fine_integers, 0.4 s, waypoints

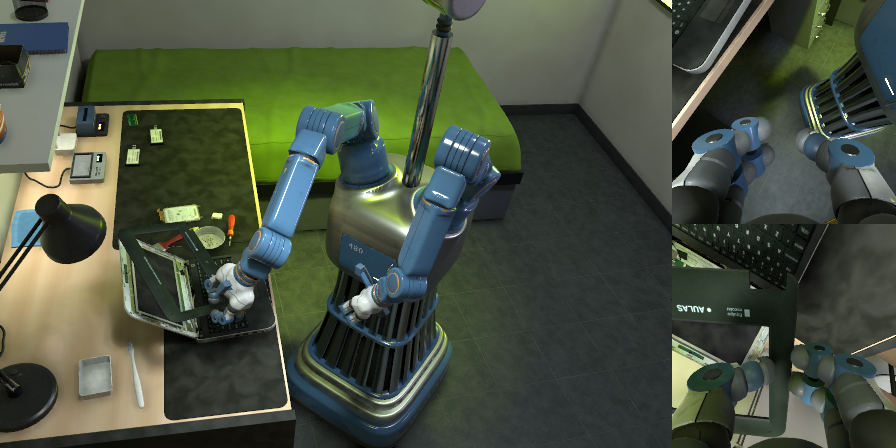R 660 -117 169, 30 -41 -86, 32 89 -31, 11, tips 0 -18 108, 15 15 111, -15 15 111. L 401 98 86, -8 -54 -84, -98 20 -3, 20, tips 0 22 116, 15 -20 117, -15 -20 117. Camera 1386 570 1324, -65 -37 -67, -56 82 9
66011,-11699,16944,3732,26957,-5308,1103,0,-1845,10846,1466,1522,11059,-1538,1515,11082,40080,9841,8597,16767,-20704,5378,1982,0,2201,11603,1523,-2037,11726,-1533,-2046,11727

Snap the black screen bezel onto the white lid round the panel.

69220,-18756,13760,8958,23255,-5254,0,0,-709,9925,1564,836,10595,-1538,846,10675,40076,9846,8589,16765,-20703,5377,2006,0,2223,11613,1523,-2012,11762,-1522,-2024,11723
